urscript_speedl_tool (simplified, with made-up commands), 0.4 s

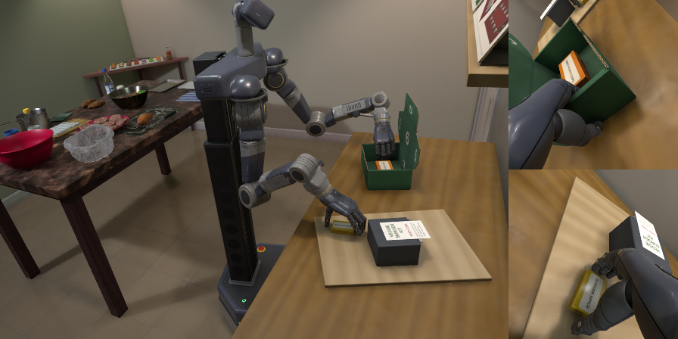R 200 724 896, 0 100 0, 95 0 -33, 86, tips 15 -4 125, 21 97 126, 4 97 125, -12 98 122, -27 98 106. L 447 735 1335, 4 100 -5, 21 4 98, 6, tips 16 -41 124, 21 -62 125, 4 -61 125, -13 -62 121, -28 -63 109. Base. Camera 752, -5 48 87, 99 11 0

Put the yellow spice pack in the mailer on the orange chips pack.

right: speedl(in_tool([0.000, 0.000, 0.000, 0.00, 0.00, 0.00]), a=5)
right: rq_move(57)
right: set_thumb([0.000, 0.010, 0.000])
right: set_index([0.000, -0.012, 0.000])
right: set_middle([0.000, -0.014, 0.000])
right: set_ring([0.000, -0.016, 0.000])
right: set_little([0.000, -0.009, 0.004])
left: speedl(in_tool([0.000, 0.000, 0.000, 0.00, 0.00, 0.00]), a=5)
left: rq_move(255)
left: set_thumb([0.000, 0.000, 0.000])
left: set_index([0.000, 0.000, 0.000])
left: set_middle([0.000, 0.000, 0.000])
left: set_ring([0.000, 0.000, 0.000])
left: set_little([0.000, 0.000, 0.000])
set_base([0.000, 0.000, 0.000])
